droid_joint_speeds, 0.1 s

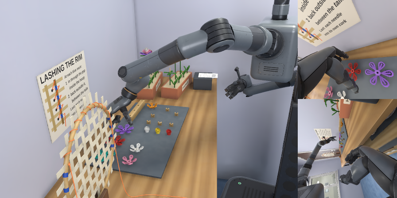R joints -43 15 -10 111 -75 83 -160, 217 -56 941, -34 83 44, 64 55 -53, 50, tips 17 13 124, 27 79 125, 6 80 125, -16 80 121. L joints 94 91 -122 78 -99 39 -120, 568 553 945, -3 0 -100, -71 -70 2, 65, tips 17 10 123, 28 -100 125, 6 -44 75, -13 -41 66. Torso joints 683. Base. Camera -25 1328 1491, 45 -79 -41, -88 -47 -5

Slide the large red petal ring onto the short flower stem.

[0.00, 0.00, -0.01, 0.00, -0.01, 0.00, -0.01, 0.48, 0.000, 0.000, 0.000, 0.000, 0.000, 0.000, 0.000, 0.000, 0.000, 0.000, 0.000, 0.000, -0.35, -0.10, 0.01, -0.29, 0.42, -0.46, -0.42, 0.32, 0.000, 0.000, 0.000, 0.000, 0.000, 0.000, 0.000, 0.000, 0.000, 0.000, 0.000, 0.000, 0.002, 0.000, 0.000, 0.00]
